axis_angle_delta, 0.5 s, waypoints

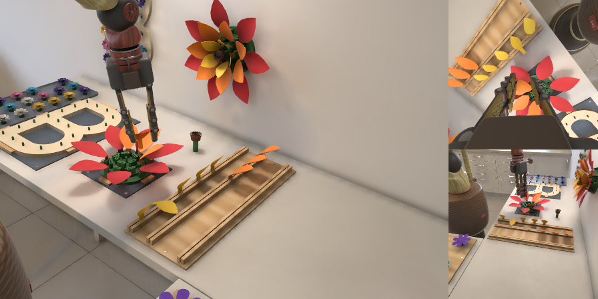R 519 27 161, 12 -7 -99, -88 46 -14, 34. Base. Camera 53 -737 647, 59 62 -51, 74 -66 6

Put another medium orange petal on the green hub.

position: -1.9 2.6 -4.7; rotation: -0.07 0.15 -0.99 3.2; gripper: 3.4
base: 0.0 0.0 0.0
